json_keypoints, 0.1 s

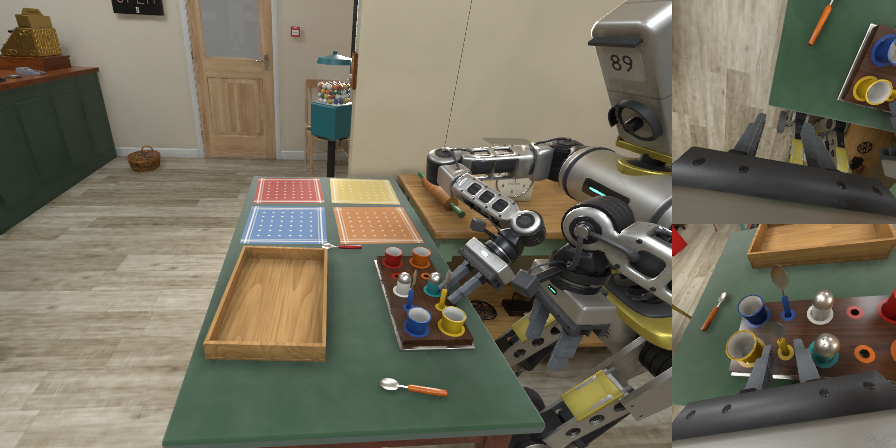R 400 30 64, 73 15 -66, 21 -98 1, 28. L 348 255 140, 0 0 -100, 0 -100 0, 50. Base. Camera 713 629 543, -9 -88 -46, -100 8 4
{"right": {"points": [312.2, 11.7, 143.4, 395.1, 53.0, 63.5, 405.1, 6.2, 64.0]}, "left": {"points": [348.9, 255.6, 259.6, 348.2, 220.5, 139.7, 348.4, 290.1, 139.5]}, "base": [0.0, 0.0, 0.000]}

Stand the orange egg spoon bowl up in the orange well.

{"right": {"points": [309.2, 11.2, 146.4, 392.1, 52.5, 66.5, 402.1, 5.7, 67.0]}, "left": {"points": [349.0, 255.1, 260.6, 348.3, 220.0, 140.7, 348.6, 289.6, 140.5]}, "base": [0.1, 0.0, 0.000]}
